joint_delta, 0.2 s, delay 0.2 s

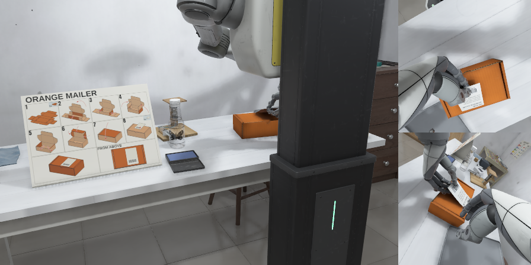R joints 84 73 -137 95 2 31 56, 525 -346 888, -5 1 -100, 17 99 0, 31, tips 15 27 134, 25 74 136, 6 75 136, -11 75 132. L joints 75 -10 -99 87 54 -90 -52, 469 -200 863, 85 20 -49, 51 0 86, 0, tips 18 -45 131, 22 -56 132, 7 -58 134, -11 -71 131. Torso joints 797. Base. Camera -796 560 1263, 89 -31 -32, -34 -94 -3

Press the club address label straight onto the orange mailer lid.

R469461567507441453588499t500500500m500500500 L497499496496498505500500t505475487i499514493m500505498r500500500 T504 B500500500
